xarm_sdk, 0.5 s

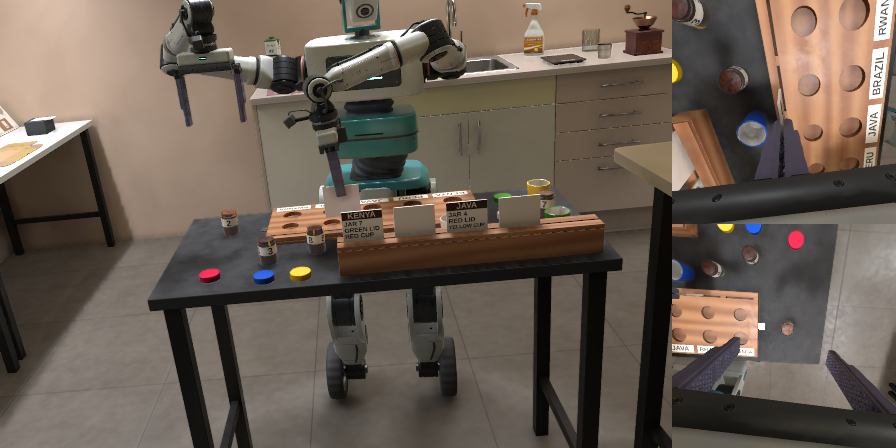R 401 -360 319, 0 0 -100, 0 -100 0, 128. L 444 -61 124, -2 11 -99, -100 -9 1, 3. Base. Camera 1987 126 642, -92 -12 -36, -9 99 -10
right.set_servo_cartesian([400.6, -359.9, 319.5, 180.0, 0.0, 0.0])
right.set_gripper_position(850)
left.set_servo_cartesian([444.0, -61.2, 124.5, 179.5, 6.7, -85.2])
left.set_gripper_position(19)
base.move(0.0, 0.0, 0.0)

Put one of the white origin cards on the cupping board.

right.set_servo_cartesian([400.5, -359.7, 319.6, 180.0, 0.0, 0.0])
left.set_servo_cartesian([442.3, -95.5, 96.2, 179.9, 6.2, -85.2])
left.set_gripper_position(0)
base.move(-0.1, 0.0, 0.0)
